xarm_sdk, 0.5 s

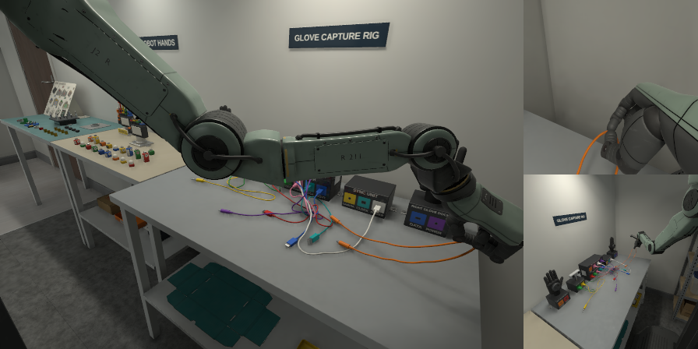R 523 -656 129, 34 -2 -94, 0 -100 2, 0, tips 23 46 129, 26 63 131, 8 53 78, -14 51 70. Base. Camera -70 -559 467, 74 53 -40, 59 -81 1
arm.set_servo_cartesian([522.8, -655.5, 129.1, 179.0, -20.1, 0.2])
arm.set_gripper_position(0)
arm.move_thumb(22.5, 46.3, 129.0)
arm.move_index(25.5, 63.1, 131.0)
arm.move_middle(7.9, 53.5, 78.5)
arm.move_ring(-13.6, 50.6, 69.6)
base.move(0.0, 0.0, 0.0)

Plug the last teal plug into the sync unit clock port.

arm.set_servo_cartesian([522.7, -655.5, 129.1, 179.0, -20.1, 0.2])
arm.move_thumb(22.5, 50.4, 126.9)
arm.move_index(26.1, 59.5, 128.9)
arm.move_middle(7.9, 53.3, 77.7)
arm.move_ring(-13.6, 50.5, 69.7)
